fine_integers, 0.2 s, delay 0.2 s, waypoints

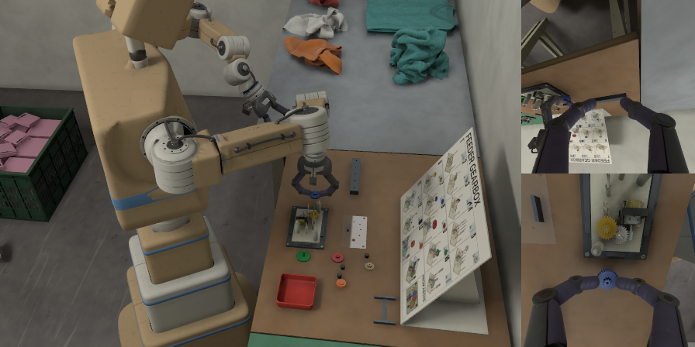R 406 -84 30, 0 0 -100, -88 48 0, 20, tips 0 -20 130, 0 17 131. L 409 113 108, 46 -46 -76, 71 71 0, 35, tips 0 26 146, 0 -25 147. Base. Camera -66 -1200 1196, 21 72 -66, 94 -33 -7
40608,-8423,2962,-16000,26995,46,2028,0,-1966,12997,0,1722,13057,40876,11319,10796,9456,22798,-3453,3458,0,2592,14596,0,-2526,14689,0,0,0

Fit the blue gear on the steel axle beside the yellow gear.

38305,-13288,7270,-16096,27038,24,632,0,-1068,12620,0,410,12467,40880,11256,10797,9535,22780,-3491,3442,0,2600,14594,0,-2538,14683,56,-14,10
